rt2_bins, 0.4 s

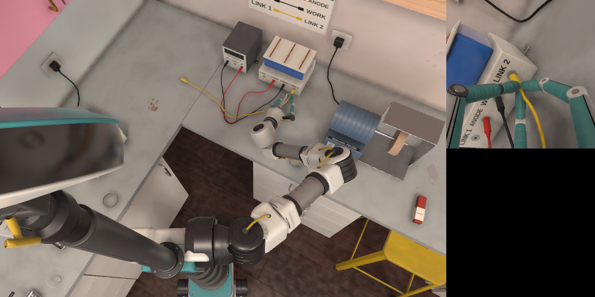R 700 -413 941, 80 -47 -38, -33 19 -93, 2, tips 0 -8 199, 6 3 200, -7 4 199. Base. Camera -95 -224 2282, 38 7 -92, 0 -100 -8

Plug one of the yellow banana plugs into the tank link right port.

0 134 125 129 128 128 128 229 128 129 127 127 128 127 129 128 127 128 128 128
